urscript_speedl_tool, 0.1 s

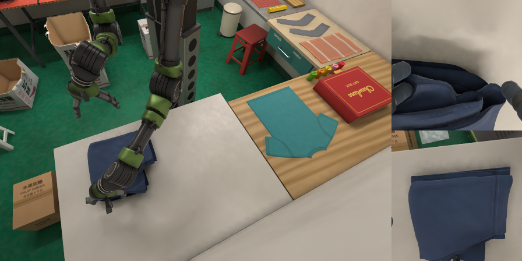R -360 608 435, 0 100 0, 91 0 41, 126, tips 0 -75 146, 12 74 147, -12 74 147. L -318 804 133, -19 98 -7, -91 -20 -36, 90, tips 0 54 145, 12 -53 147, -12 -53 147. Base. Camera 865, 4 87 50, 100 -5 0

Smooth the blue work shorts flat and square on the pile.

speedl(in_tool([0.000, 0.000, 0.000, 0.00, 0.00, 0.00]), a=5) # right
rq_move(0) # right
set_thumb([0.000, 0.000, 0.000]) # right
set_index([0.000, 0.000, 0.000]) # right
set_middle([0.000, 0.000, 0.000]) # right
speedl(in_tool([-0.002, 0.005, -0.010, 0.00, 0.00, 0.00]), a=5) # left
rq_move(77) # left
set_thumb([0.000, 0.000, 0.000]) # left
set_index([0.000, 0.000, 0.000]) # left
set_middle([0.000, 0.000, 0.000]) # left
set_base([0.000, 0.000, 0.00])
